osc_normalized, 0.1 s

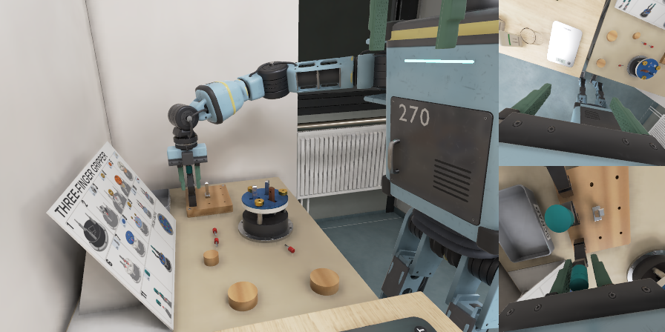R 580 -370 101, 0 1 -100, -100 10 0, 34. L 335 184 481, 0 0 -100, 0 -100 0, 110. Base. Camera 663 553 473, -26 -91 -33, -96 29 -4

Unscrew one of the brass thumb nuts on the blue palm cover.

[-0.001, 0.000, 0.097, 0.000, 0.000, 0.000, 0.38, 0.000, 0.000, 0.000, 0.000, 0.000, 0.000, -1.00, 0.000, 0.000, 0.000]
